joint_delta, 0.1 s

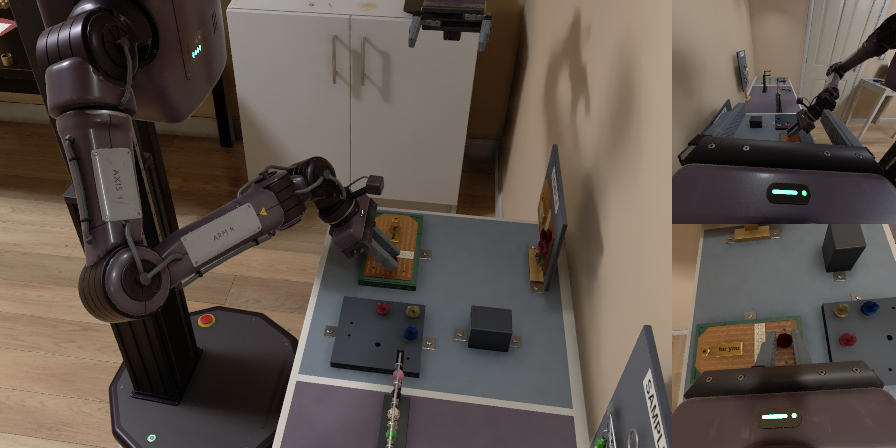R joints 23 45 -68 117 5 -67 -112, 468 -97 47, 66 3 -75, 5 -100 0, 21. L joints 54 64 -55 89 -46 64 -139, 514 174 324, -3 -100 -7, -100 3 -5, 110. Torso joints 813. Camera 572 -943 893, -17 72 -67, 98 22 -2

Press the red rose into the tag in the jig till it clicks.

R495490520487480505503479 L500500500499500500500500
